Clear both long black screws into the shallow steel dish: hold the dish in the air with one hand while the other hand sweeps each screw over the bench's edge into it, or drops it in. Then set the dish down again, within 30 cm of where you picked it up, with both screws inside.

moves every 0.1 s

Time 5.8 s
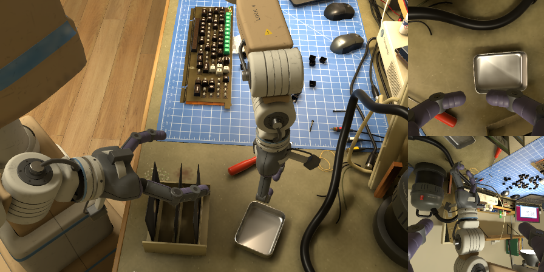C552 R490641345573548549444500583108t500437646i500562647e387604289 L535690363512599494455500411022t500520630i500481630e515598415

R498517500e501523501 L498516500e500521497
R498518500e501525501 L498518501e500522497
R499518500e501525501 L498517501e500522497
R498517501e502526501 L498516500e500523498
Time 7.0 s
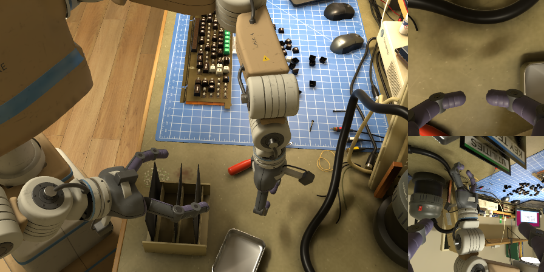C552 R490653345573548549444500583108t500437646i500562647e387622289 L535702363512599494455500411022t500520630i500481630e515614416

L481503476501498502500
L477505469501497502500
L478509470500497501500
L482517477500497501500
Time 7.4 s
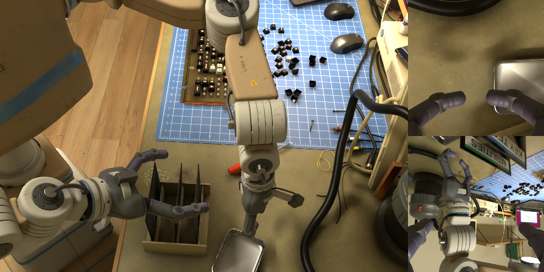C552 R490653345573548549444500583108t500437646i500562647e387622289 L527705351509600496459500409022t500520630i500481630e510616403

L488523486
R499499501 L494522493
L497518499
L498509501
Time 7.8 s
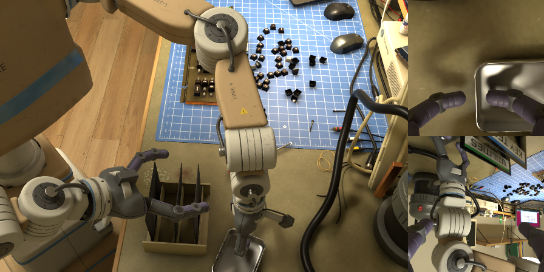C552 R490653345573548549444500583108t500437646i500562647e388622289 L524715347508600496460500408022t500520630i500481630e506622397

hold
L498498501500500500500
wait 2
Lt500494500i500505500
hold
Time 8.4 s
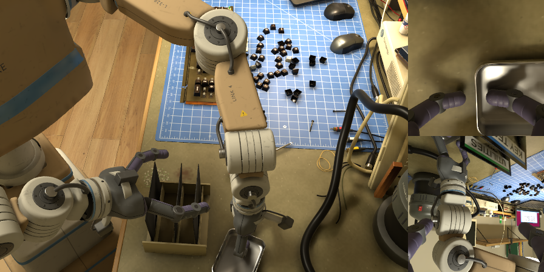C552 R490653345573548549444500583108t500437646i500562647e388622289 L524716347508600496460500408021t500519630i500481630e506623397

Li500505500
Lt500497500i500505500
Lt500498500i500505500
Lt500497500i500505500
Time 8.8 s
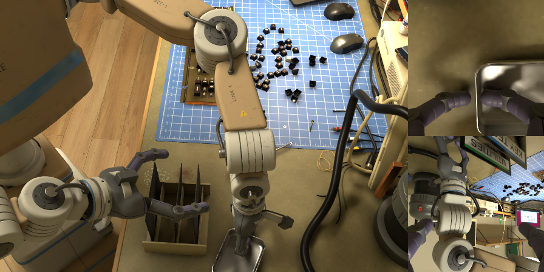C552 R490653345573548549444500583108t500437646i500562647e388622289 L524716347508600496460500408009t500513630i500488630e506623397

Lt500497500i500505500
Lt500496500i500505500
Lt500496500i500505500
Lt500501500i500502500
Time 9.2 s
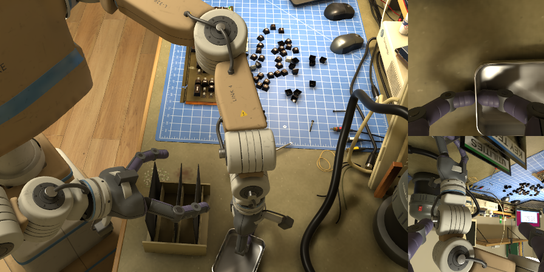C552 R490653345573548549444500583108t500437646i500562647e388622289 L524716347508600496460500408000t500509631i500493631e506623397

Lt500496496i500509494
Lt500490492i500517487
R498498500 L498497500t500485488i500522482
R498495498501501499500 L498486500500501500500t500486490i500521484
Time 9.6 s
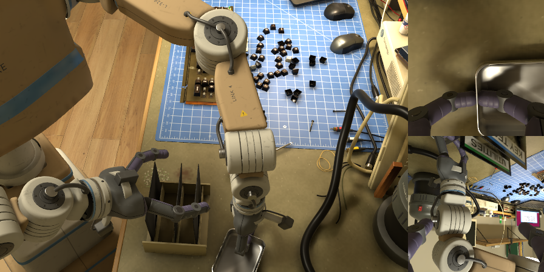C552 R490653345573548549445500583108t500437646i500562647e388622289 L524715347508600497460500408000t500509629i500494629e506622397

R499492494501501498500 L499472501500502500500t500485490i500522484
R500494489501501498500 L500458501500507500500
R501498485501502497500 L501449502500512500500i500522483e505462504
R501503484502502497500 L502446503500516500500e502453505
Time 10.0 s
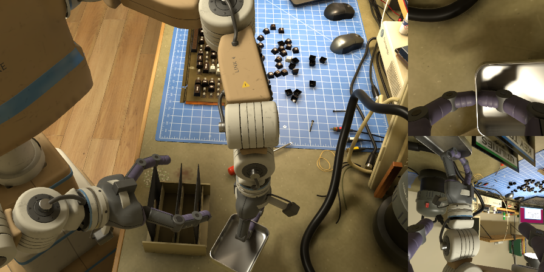C552 R491652340576544548447500585108t500437646i500562647e386623288 L525697347508600495448500414000t500508629i500494630e509612400

R501505484502502497500 L503445504500518500500e499453505
R502506485 L503447505500520500500
R503505487501501498500 L503450505501521500500
R504505491501501498500 L501456504501520501500e493470503
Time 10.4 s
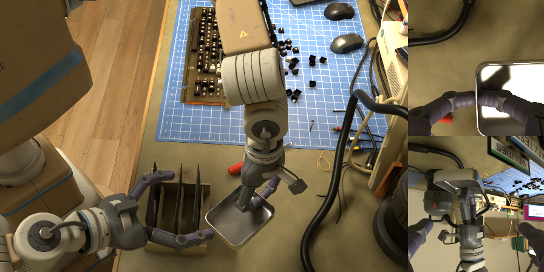C552 R493655334578541547448500585108t500437646i500562647e384626287 L527676349507600493425500434000t500508629i500494630e509594404

R504505494501502498500 L499465504500518501500e493474502
R504505497 L499475503500515500500
R504503500501501499500 L499485502500510500500
R502501501 L498493501500505500500
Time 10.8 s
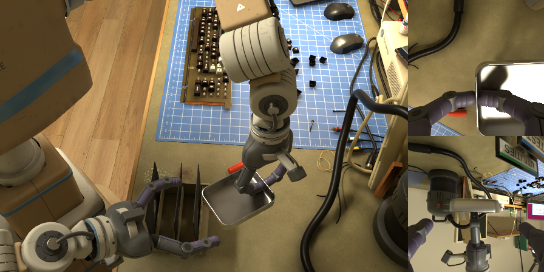C552 R495657333579539547449500586108t500437646i500562647e384628288 L527667350505600492414500449000t500508629i500494630e507585406

hold
L498498500
hold
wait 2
R511503507t500505500i500495500
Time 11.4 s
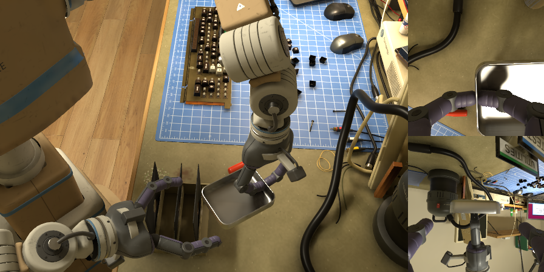C552 R495657333579539547450500586108t500437646i500562647e384628288 L527667350505600492414500449000t500508629i500494630e507585407

R523507514
R528511518t500502500i500499500
R526512517t500508501i500489502
R521510514t500501500i500499500
